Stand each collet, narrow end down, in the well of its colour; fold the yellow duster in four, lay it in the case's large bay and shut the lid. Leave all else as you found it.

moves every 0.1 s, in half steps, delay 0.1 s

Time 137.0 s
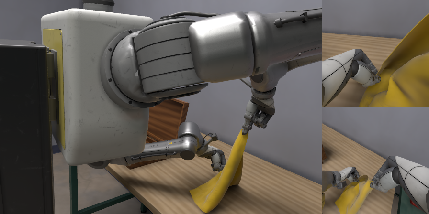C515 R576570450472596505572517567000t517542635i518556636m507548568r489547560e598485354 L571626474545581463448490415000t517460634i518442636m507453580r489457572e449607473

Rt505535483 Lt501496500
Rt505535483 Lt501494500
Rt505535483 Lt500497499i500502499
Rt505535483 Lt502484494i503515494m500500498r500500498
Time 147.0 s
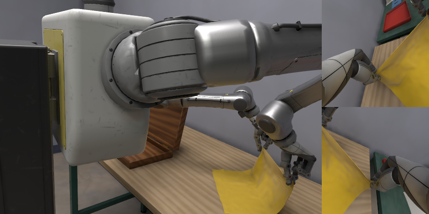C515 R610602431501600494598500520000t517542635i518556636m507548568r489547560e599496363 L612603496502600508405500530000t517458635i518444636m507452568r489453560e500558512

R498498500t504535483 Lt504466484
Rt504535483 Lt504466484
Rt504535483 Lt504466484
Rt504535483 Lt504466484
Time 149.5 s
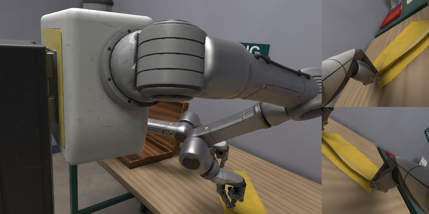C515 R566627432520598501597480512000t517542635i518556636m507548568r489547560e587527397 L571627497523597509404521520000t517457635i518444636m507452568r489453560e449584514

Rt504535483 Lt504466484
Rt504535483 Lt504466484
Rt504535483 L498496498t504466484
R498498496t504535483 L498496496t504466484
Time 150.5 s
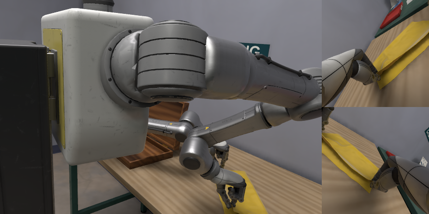C515 R566627432520598501597480512000t517542635i519556636m507548568r489546560e587527397 L571627497523597509404521520000t517458635i518444636m507452568r489454560e449584514

R494506496t499496498i499507499m500499509r500499505 L494506498t498505498i499491500m500501509r500503508
R494506496t497484500i496521501m500501509r500497508e493498513 L492504499t497515500i498480501m500499508r500500508
R494504498t497481501i492520500m500500507r500498507e491490519 L494502496t497517500i498480500m500500507r500501506
R496500498t498487501i496512500m500499504r500499505e489490519 L496498498i499488500m500501504r500501504
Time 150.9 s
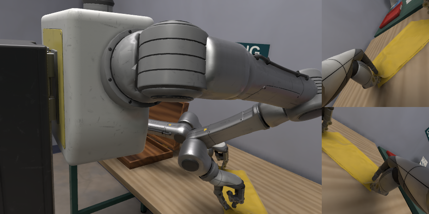C515 R565628432520598501597480512014t515530634i517573636m507548578r489543569e585527400 L570628497523597509404521520014t515470634i516427636m507452577r489455569e448584514

R496488498t500496500i499502499m500500502e495484512 L496490498t499504500i500498499m500501503
R492468499m500500501r500500501 L490468499
R490452497t500501500i500499500 L488450497500502500500
R492446497 L492446497t500499500
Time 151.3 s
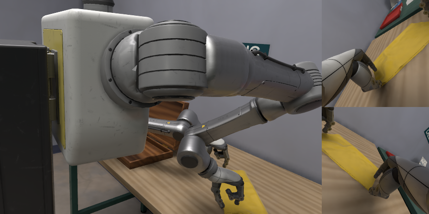C515 R564623432520598501597480512019t515526634i516575635m507547580r489543571e585522402 L568623498523597509404521521019t515474634i516425635m507453580r489456571e447582516

R496456500496494500500 L501454492500508502500
R501472508490482499500 L511472485500520506500
R503486518486474499500 L520486474501530508500
R502494528484470501500 L531492462501534508500
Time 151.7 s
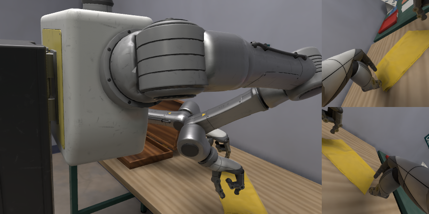C515 R563616434521598497595480524018t515527634i516575636m507547580r489543571e585514403 L570616495521598506407518533018t515473634i516425635m507453580r489456571e452575522

R502496534484468501500 L538496449501536508500
R501496538486466501500 L544498441501536508500
R499496540486466501500 L546498439501536508500
R499498538486466503500 L546498441501536508500
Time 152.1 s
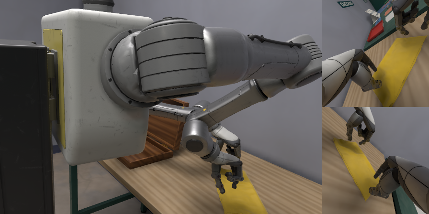C515 R564616442522597491587485548018t515527634i516575636m507547580r489543571e582508407 L579617483516599502418512556018t515473634i516425635m507453580r489456571e468566525

R498498534488466503500 L542498447501536508500
R498498530490466503500 L537500455501536508500
R496500526490466505500 L531500462501538508500
R498502522490466505500e504482494 L524500468503536508500
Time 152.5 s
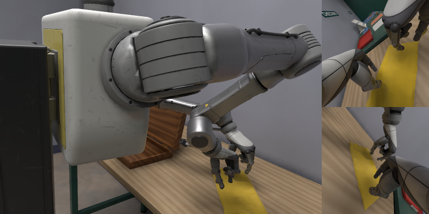C515 R563616449522597488572492568018t515527634i516575636m507547580r489543571e581502409 L587617474511599499435507575018t515473634i516425635m507453580r489456571e484558523

R499504520490466505500e511492485 L520500472503536508500
R504504522492466505500e511492485 L516502477500536506500
R506508524494464504500e507492489 L513504479500536506500
R510512529496464504500 L511508479502536506500
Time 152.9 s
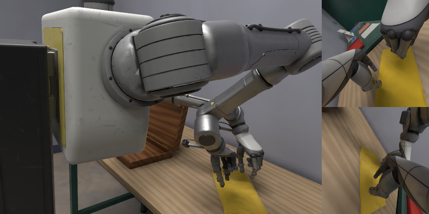C515 R564618454523597487553499585018t515527634i516575636m507547580r489543571e582500407 L590618469506600498456504590018t515473634i516425635m507453580r489456571e496553518

R513516535498464504500 L510512477502538506500
R515518539500464504500 L510514475502538506500
R515518535502466504500 L510516475502534506500
R510518523502472502500 L507516479502528506500
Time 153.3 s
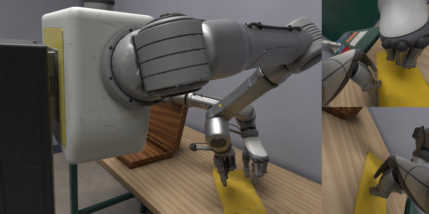C515 R567622463523597492530501595018t515527634i516575636m507547580r489543571e582500407 L593622465501600499482502598018t515473634i516425635m507453580r489456571e507552508

R505518512502482502500 L503516488502520504500
R500524504 L500522494502510500500
R498530500502498500500 L498530498502504500500
R496532498 L496534498
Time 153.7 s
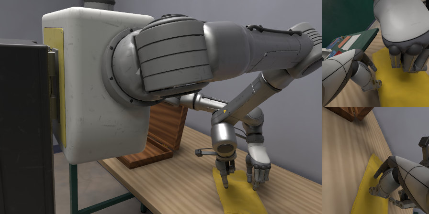C515 R568627464523597494522501598018t515527634i516575636m507547580r489543571e582504406 L593627463500600500491500600018t515473634i516425635m507453580r489456571e512553502

R498526498 L498528498
R500514498
L498500498
hold
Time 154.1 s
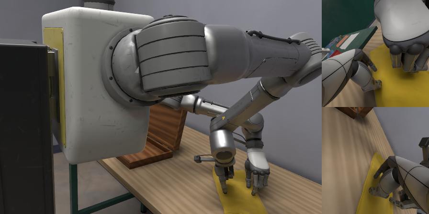C515 R568631464523597495522500598018t515527634i516575636m507547580r489543571e583508407 L593630463500600500491500600018t515473634i516425635m507453580r489456571e512555500

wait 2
R500500498t500501500i500498500 L498502500
R500502498t501505500i500495500 L498504500t501496500i500503500
Ri500494500
R498504498t501505500i500493500 Lt501496500i500504500
Rt501505500i501493500 Lt501496500i500504500
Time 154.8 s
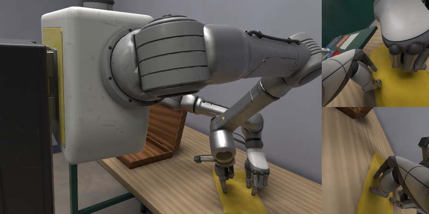C515 R568631465523597495522500598013t515530634i516571636m507547580r489543571e583508406 L593630463500600500491500600015t515471634i516426635m507453580r489456571e512555500

Rt501505500i501492500 Lt501496500i500504500
Rt501505500i501491499 Li500505500
Rt501506500i501489499 Lt500496500i500505500
Rt501506500i501490499 Lt501496500i501505500
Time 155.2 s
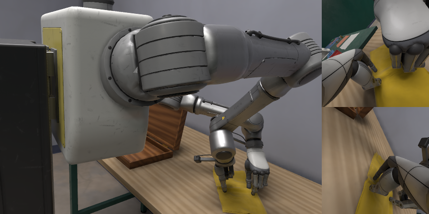C515 R568630465523597495522500598006t516534635i517566637m507547580r489543571e583508406 L593630463500600499491500600010t516467634i516429636m507453580r489456571e512555500

Rt501507500i501491499 Lt501496500i501506500
Rt501507499i501491498 L498506500t501496500i501506500
Rt501508499i501492498 Lt501496500i501507500
Rt501504499i501497499 Lt501496500i500502499
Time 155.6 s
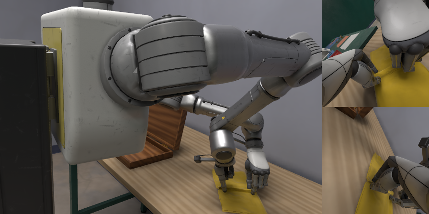C515 R568630464523597495522500598000t516538635i518557636m507547580r489543571e582508407 L593630463500600499491501600003t516462634i517434636m507453580r489456571e512555500

R500504500t502516495i503486495m500500499r500500499 L498504504t501496500
R500490500t503528488i505474488m500500496r500500497 L498492502t501496500
R498476498t505538483i506466481 L498476502t501496500
R498468498t505537483m500500497r500500497 L498466500t501496500
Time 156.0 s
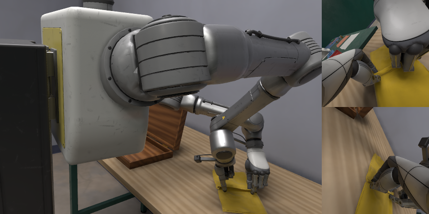C515 R568629465523597495522500598000t517540635i519554635m507547577r489543569e583506406 L593629464499600500491500600000t517457634i517435635m507453580r489456571e512554501

R496468498t505537483m500500497r500500497 L496466496t501496500i500499500e503482514
R496480496t505537483m500500497r500500497 L494478496t501496500
R498490498t505537483m500500497r500500497 Lt501496500
Rt505537483m500500497r500501497 Lt500495499i500504499
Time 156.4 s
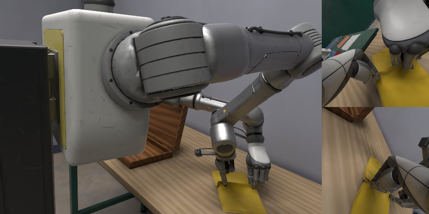C515 R568624464523597495522500598000t517540635i519554635m507547574r489543565e583502406 L593624463500600500491500600000t518453634i517434635m507453580r489456571e511552504

Rt505536483m500500497r500501497 Lt502484493i503516494m500500497r500500498
Rt505536483m500500497r500501497 Lt503474487i505527489r500500497
Rt505536483m500501497r500501498 L498498498t504470484i506530486m500500496r500500497
Rt505537483r500501499 Lt503470484m500500497r500500497
